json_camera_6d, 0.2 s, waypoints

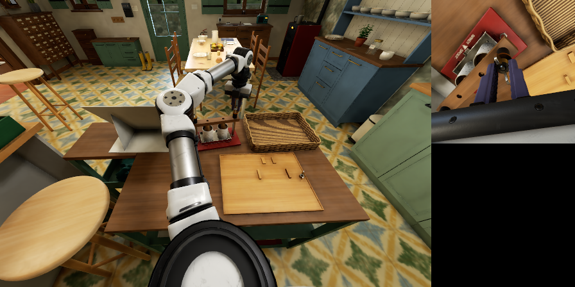R 101 -177 716, -1 68 73, 93 27 -24, 18. Base. Camera 609, 0 -68 -73
{"arm": {"position": [0.101, -0.177, 0.716], "rotation": [0.365, -0.679, 0.636, 0.931, 0.272, -0.245], "gripper": 0.018}, "base": [0.000, 0.000, 0.000]}

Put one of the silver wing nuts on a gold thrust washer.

{"arm": {"position": [0.101, -0.176, 0.717], "rotation": [0.763, -0.470, 0.444, 0.647, 0.560, -0.518], "gripper": 0.000}, "base": [0.000, 0.000, 0.000]}
